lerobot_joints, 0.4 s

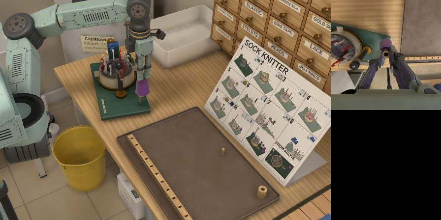R joints -79 107 73 104 69 102 -30, 645 179 181, 0 -1 -100, -1 -100 1, 17. Torso joints 607. Base. Camera 195 -811 1016, 35 64 -68, 88 -47 2
{"j1.pos": -78.7, "j2.pos": 106.6, "j3.pos": 72.5, "j4.pos": 104.2, "j5.pos": 69.0, "j6.pos": 101.7, "j7.pos": -29.9, "grip.pos": 15, "t1.pos": 607.4, "forward.pos": 0.0, "left.pos": 0.0, "turn_left.pos": 0.0}

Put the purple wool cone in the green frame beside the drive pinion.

{"j1.pos": -80.3, "j2.pos": 105.1, "j3.pos": 73.7, "j4.pos": 105.3, "j5.pos": 70.6, "j6.pos": 101.0, "j7.pos": -28.2, "grip.pos": 0, "t1.pos": 607.5, "forward.pos": 0.1, "left.pos": -0.1, "turn_left.pos": 0.0}
